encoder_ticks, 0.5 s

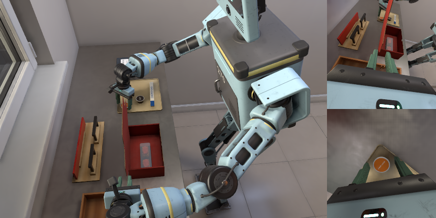R joints 61 29 -45 81 -129 90 -12, 553 -229 834, 10 11 -99, 70 -72 -1, 70. L joints 82 38 -47 40 116 -101 -94, 580 319 1007, -9 -86 -50, -100 10 1, 22. Torso joints 477. Base. Camera 530 771 1841, -13 -67 -73, -98 20 0
2743,2383,1535,2966,580,3069,1913,70,2983,2480,1517,2499,3373,896,977,22,477,0,0,2048

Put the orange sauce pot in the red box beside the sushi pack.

2740,2382,1533,2962,577,3062,1912,44,2983,2480,1517,2499,3373,896,977,22,477,0,0,2048
